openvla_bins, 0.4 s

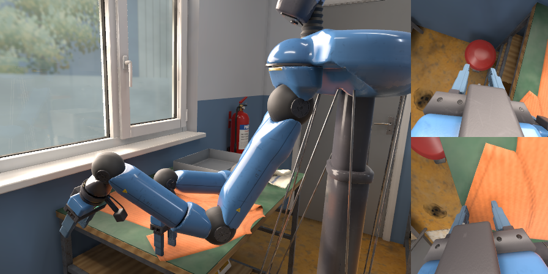R -128 352 935, -3 98 20, 51 -16 85, 54. L -349 238 773, -54 74 40, 42 -17 89, 45. Base. Camera 546, 2 -98 -20

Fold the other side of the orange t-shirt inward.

136 126 141 128 127 128 121 128 128 128 128 128 128 123 128 128 128
